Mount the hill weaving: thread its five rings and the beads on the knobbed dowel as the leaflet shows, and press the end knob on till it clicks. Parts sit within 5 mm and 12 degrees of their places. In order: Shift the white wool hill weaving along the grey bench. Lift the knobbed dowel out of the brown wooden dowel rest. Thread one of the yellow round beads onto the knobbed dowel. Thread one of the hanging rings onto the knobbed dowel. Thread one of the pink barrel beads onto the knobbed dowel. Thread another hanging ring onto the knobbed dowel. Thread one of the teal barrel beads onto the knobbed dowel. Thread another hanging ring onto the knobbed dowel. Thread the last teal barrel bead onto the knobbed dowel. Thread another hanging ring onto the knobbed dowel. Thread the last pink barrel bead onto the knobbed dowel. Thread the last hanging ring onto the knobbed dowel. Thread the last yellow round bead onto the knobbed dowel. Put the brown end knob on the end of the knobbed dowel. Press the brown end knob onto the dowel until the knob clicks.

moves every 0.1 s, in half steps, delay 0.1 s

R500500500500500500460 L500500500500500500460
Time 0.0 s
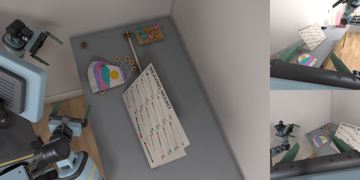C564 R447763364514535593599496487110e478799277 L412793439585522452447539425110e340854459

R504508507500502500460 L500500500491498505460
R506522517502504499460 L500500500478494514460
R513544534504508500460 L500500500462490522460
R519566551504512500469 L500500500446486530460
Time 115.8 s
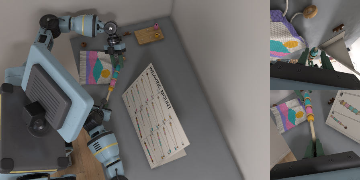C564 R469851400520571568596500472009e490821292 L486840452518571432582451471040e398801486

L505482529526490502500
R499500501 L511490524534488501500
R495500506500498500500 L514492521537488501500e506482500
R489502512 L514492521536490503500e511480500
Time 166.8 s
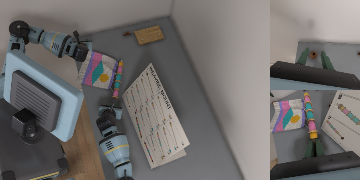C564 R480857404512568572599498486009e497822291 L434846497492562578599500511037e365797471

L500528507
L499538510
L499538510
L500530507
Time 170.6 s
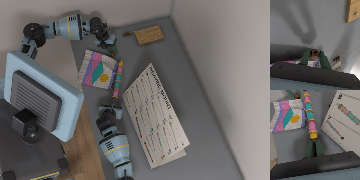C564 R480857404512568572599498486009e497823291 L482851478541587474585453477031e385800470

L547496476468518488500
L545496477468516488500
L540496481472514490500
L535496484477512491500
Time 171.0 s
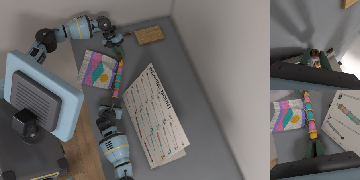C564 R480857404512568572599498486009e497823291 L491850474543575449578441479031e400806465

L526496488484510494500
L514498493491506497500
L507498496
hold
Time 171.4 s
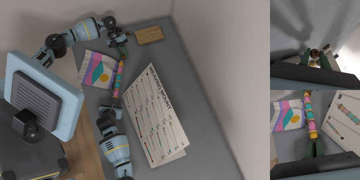C564 R480857404512568572599498486009e497823291 L495849472543568441575436481031e408808461

L500500500500500500500
hold
hold
hold
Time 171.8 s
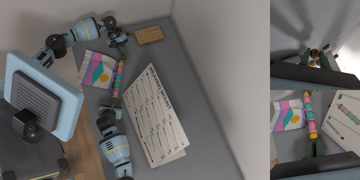C564 R480857404512568572599498486009e497823291 L495849472543568441575436481031e408808460

hold
hold
L497494499
L495490496
L490482492
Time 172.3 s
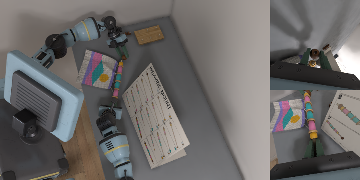C564 R480857404512568572599498486009e497823291 L495849472543568441575436481031e408807461

L485478488498502501500
L487482487
L492490484
L495498482
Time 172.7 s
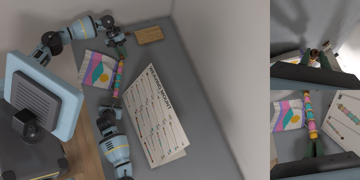C564 R480857404512568572599498486009e497823291 L492845469542568440575437480031e401806464

L496502483499500498500
L497502485
L498502487
L499502488
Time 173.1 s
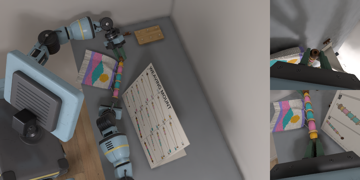C564 R480857404512568572599498486009e497823291 L492845465542568440574436481031e398806465

L498502494
L499500498
hold
hold
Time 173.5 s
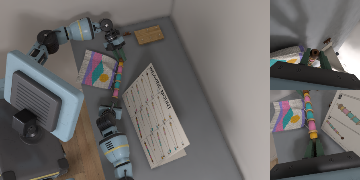C564 R480857404512568572599498486009e497823291 L491845464542568440574436481031e398806466

hold
hold
R500500500500500500532
R500502500
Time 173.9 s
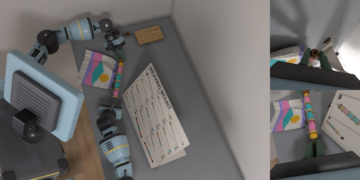C564 R480857404512568572599498486012e497823291 L491845464542568440574436481031e398806466

R500504500
R500504500
hold
hold
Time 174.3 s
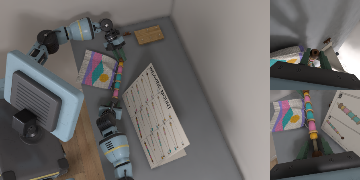C564 R480857405512568572599498486041e497823291 L491845464542568440574436481031e398806466

hold
hold
hold
hold
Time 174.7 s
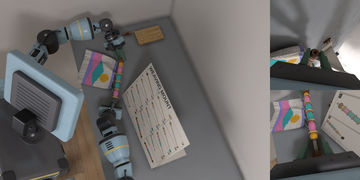C564 R480857404512568572599498486041e497823291 L491845464542568440574436481031e398806466

hold
hold
hold
hold
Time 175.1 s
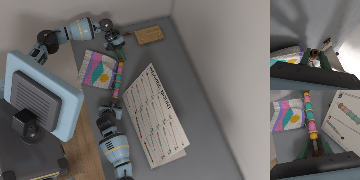C564 R480857404512568572599498486041e497823291 L491845464542568440574436480031e398806466

R500502493
R498502482
R495504467
R493504454498500501500
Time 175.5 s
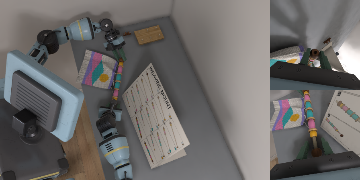C564 R480858401512568572599498486041e498824287 L491845464542568440574436481031e398806466

R493506450e507496457
R494504451497500499500
R494504463
R496504479
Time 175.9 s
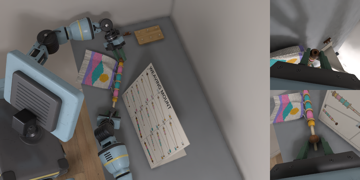C564 R478859391512569571599498486041e499823280 L491845464542568440574436481031e398806466

R499502491
R501500497
hold
hold
R500500500500500500460
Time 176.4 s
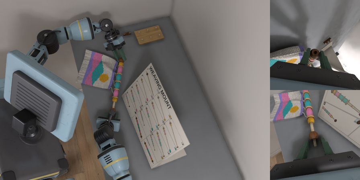C564 R478859389512569571599498486041e499824277 L491845464542568440574436481031e398806466

R500498500500500500460
R500500500500500500465
R500500500
hold
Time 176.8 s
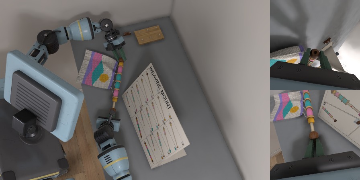C564 R478859389512569571599498486008e499823277 L491845464542568440574436481031e398806466

hold
hold
hold
hold
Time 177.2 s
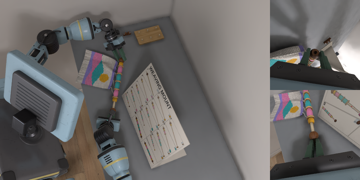C564 R478859389512569571599498486008e499824277 L491845464542568440574436481031e398806466

hold
hold
hold
hold
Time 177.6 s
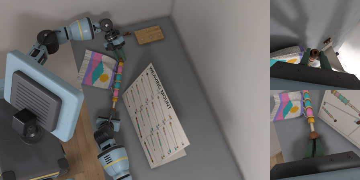C564 R478859389512569571599498486008e499824277 L491845464542568440574436481031e398806466

hold
hold
hold
hold
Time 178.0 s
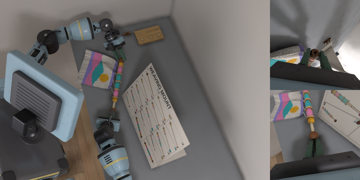C564 R478859389512569571599498486008e499824277 L491845464542568440574436481031e398806466

hold
hold
hold
hold
L499500496
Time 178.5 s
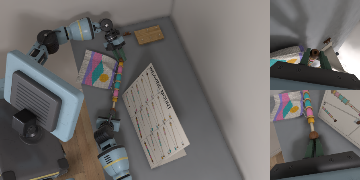C564 R478859389512569571599498486008e499824277 L491845464542568440574436481031e398806466

L498502489
L498502482
L496504476
L496504472
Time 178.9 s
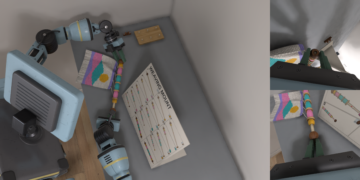C564 R478859389512569571599498486008e499823277 L491846460542568440574436481031e395806467

L497504473
L498502479
L498500487
hold
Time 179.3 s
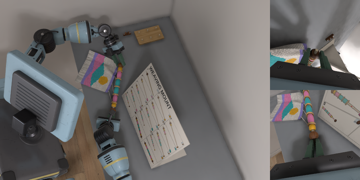C564 R478859389512569571599498486008e499824277 L490846456542568440574436480031e393807467

hold
L500500500
hold
hold
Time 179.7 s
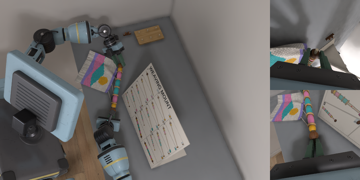C564 R478859389512569571599498486008e499824277 L490846456542568440574436480031e393807467

hold
L500500500500500500510
L500500500500500500507
hold
hold
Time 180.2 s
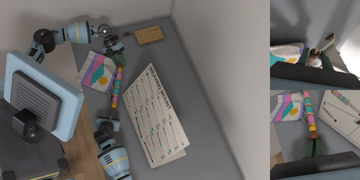C564 R478859389512569571599498486008e499823277 L490846456542568440574436480038e393807467

hold
L502500506
L502500511
L503498519
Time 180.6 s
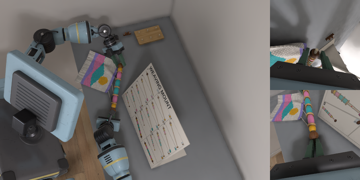C564 R478859389512570571599498486008e499823278 L490846456542568440574436480038e393807467

L502496525
L503496522
L503498515
hold
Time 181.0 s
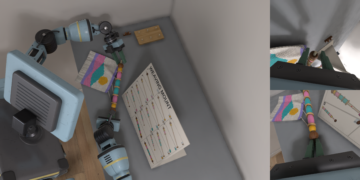C564 R478859389512570571599498486008e499823278 L491846461542568440574436481038e396807466

hold
hold
hold
hold
